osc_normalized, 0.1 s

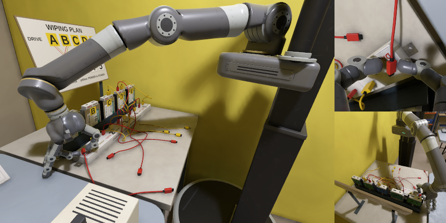R 481 507 46, -9 -29 -95, 38 87 -30, 21, tips 0 -23 158, 30 124 157, 0 21 160, -30 125 157. Base. Camera -53 755 454, 52 -76 -39, -80 -59 8

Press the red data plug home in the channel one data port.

[0.005, 0.020, 0.018, 0.034, -0.010, -0.001, 0.81, 0.000, -0.019, -0.006, 0.000, 0.000, 0.000, 0.000, 0.012, -0.006, 0.000, -0.007, 0.007, 0.000, 0.000, 0.000]
